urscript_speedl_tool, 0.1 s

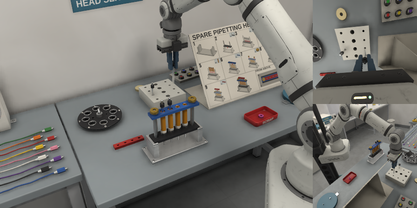R 35 512 1114, 0 100 0, 90 0 44, 13. Base. Camera 665, -3 52 85, 100 6 0

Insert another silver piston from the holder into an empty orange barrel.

speedl(in_tool([-0.016, -0.012, -0.230, 0.00, 0.00, 0.00]), a=5)
rq_move(236)
set_base([0.000, 0.000, 0.00])
